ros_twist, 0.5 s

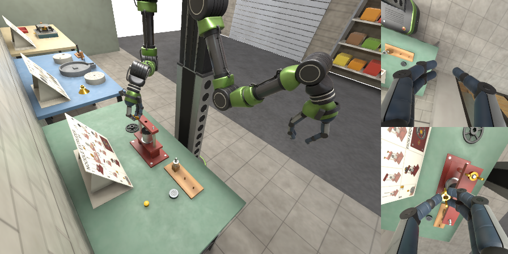R 381 94 273, 1 -1 -100, -92 -39 0, 7, tips 0 -13 145, 12 13 147, -12 10 147. L 83 743 461, 0 0 -100, -26 97 0, 30, tips 0 24 146, 12 -23 147, -12 -23 147. Base. Camera 693 789 856, -55 -52 -65, -74 67 9

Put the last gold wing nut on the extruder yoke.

right_twist: {linear: {x: -0.070, y: 0.147, z: -0.008}, angular: {x: 0.00, y: 0.01, z: 0.40}}
right_gripper: {position: 0.000}
right_thumb: {thumb_x: 0.000, thumb_y: 0.000, thumb_z: 0.000}
right_index: {index_x: 0.000, index_y: 0.000, index_z: 0.000}
right_middle: {middle_x: 0.000, middle_y: 0.000, middle_z: 0.000}
left_twist: {linear: {x: 0.000, y: 0.000, z: 0.000}, angular: {x: 0.00, y: 0.00, z: 0.00}}
left_gripper: {position: 0.030}
left_thumb: {thumb_x: 0.000, thumb_y: 0.000, thumb_z: 0.000}
left_index: {index_x: 0.000, index_y: 0.000, index_z: 0.000}
left_middle: {middle_x: 0.000, middle_y: 0.000, middle_z: 0.000}
cmd_vel: {linear: {x: 0.000, y: 0.000}, angular: {z: 0.000}}
